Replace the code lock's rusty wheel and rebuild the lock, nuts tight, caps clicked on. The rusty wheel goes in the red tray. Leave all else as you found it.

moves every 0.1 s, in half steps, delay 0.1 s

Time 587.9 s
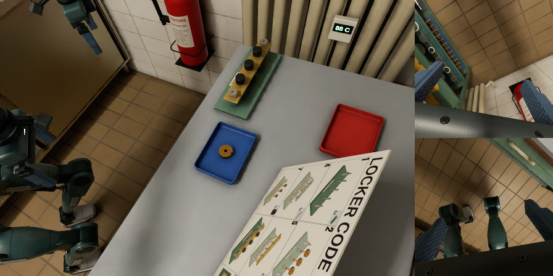C559 R390625315500600500534500406110e387581240 L399618410501600500467500594110e327576427

hold
B501501498
B505504493
B511508486
B517513479
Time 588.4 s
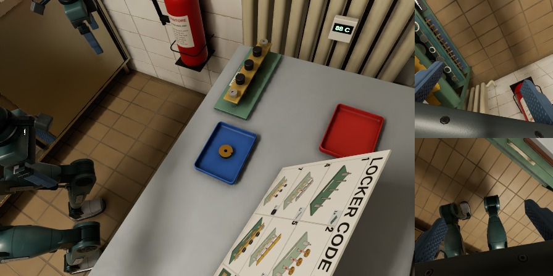C559 R391625314500600500533500405110e387581240 L401618410501600500468500595110e328576428

B522517472
B527520466
B532523460
B536526454
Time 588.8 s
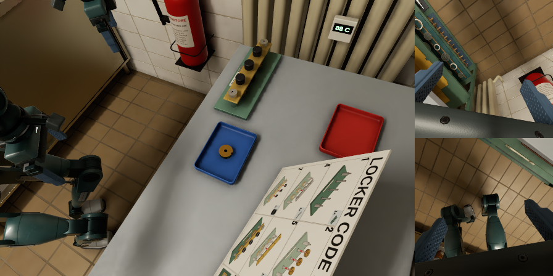C559 R399625316500600500522500403110e387581242 L420618409501600500478500598110e350576435

B540528450
B543530446
B545532443
B547534440
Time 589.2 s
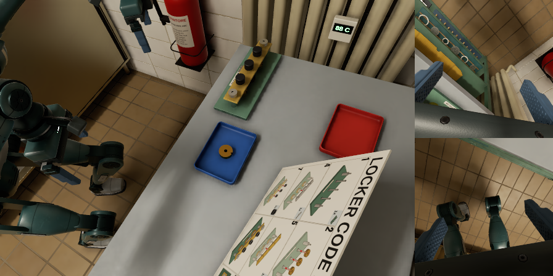C559 R410625316500600500509500400110e388581244 L443618406501600500492500600110e373576440

B549535438
B551535437
B551535437
B549535438
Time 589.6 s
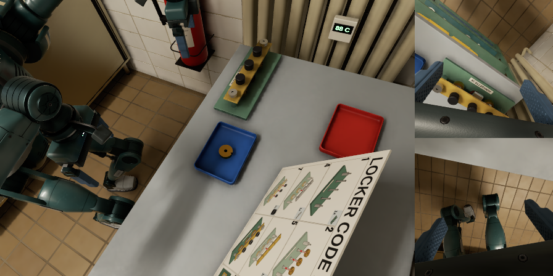C559 R424625314500600500490500401110e388581247 L474618396501600500511500599110e411576443

B548534440
B546533442
B544531445
B541529448
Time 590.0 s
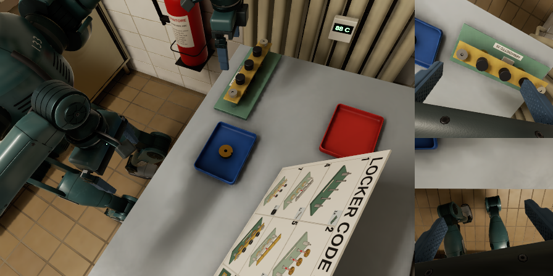C559 R437625309500600500472500404110e390581250 L500618381501600500529500596110e448576438

B538527453
B534524457
B529521463
B524518469
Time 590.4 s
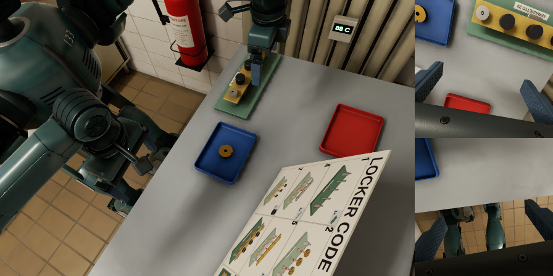C559 R446625304500600500459500409110e392581252 L519618366500600500542500591110e476576430

B519515475
B513511482
B508506489
hold
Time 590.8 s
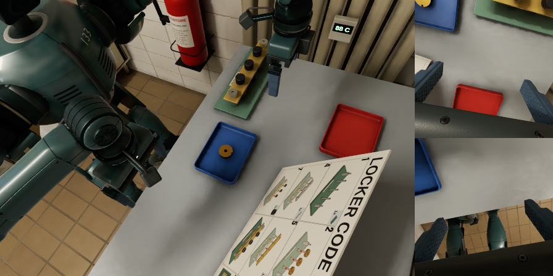C559 R450625301500600500453500412110e392581253 L527618358500600500548500588110e491576424

hold
hold
hold
hold
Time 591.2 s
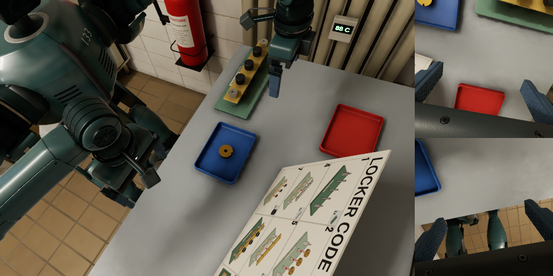C559 R450625301500600500452500412110e392581253 L527618357501600500548500588110e492576423

R505502497500506500460 L484508516500500500460
R512504495500516500460 L468516534500500500460
R521506494500524500460 L451524554499500502460
R526508490500530500460 L438532568499500502460
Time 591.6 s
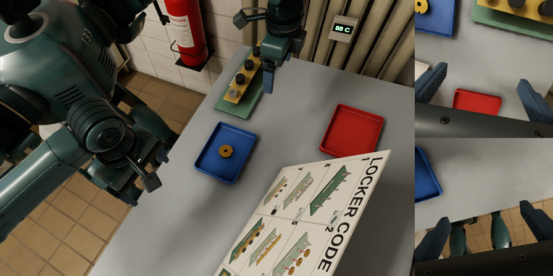C559 R452626300500600500446500416093e393581253 L523620362501600500548500588095e492576428

R529508488500534500460 L432540575501500503460e484516596
R529508488500536500460 L433542573501500503460e480518588
R529510488500536500467 L442544563501498503468e481522574
R529510488500536500500 L455546549
